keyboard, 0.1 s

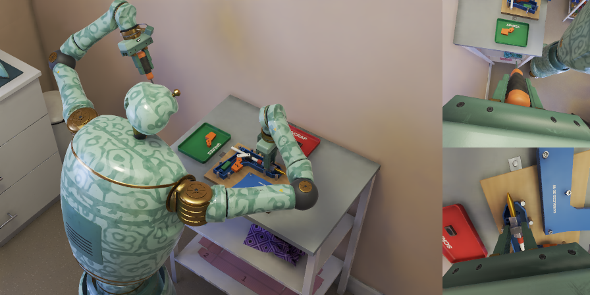R 160 1459 1409, 0 100 1, -60 1 -80, 23. L -268 1258 1672, 32 90 -29, -67 0 -74, 31. Base. Camera 1514, 0 70 71, 100 0 0

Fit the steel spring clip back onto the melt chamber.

R> r3 x23 L> x31
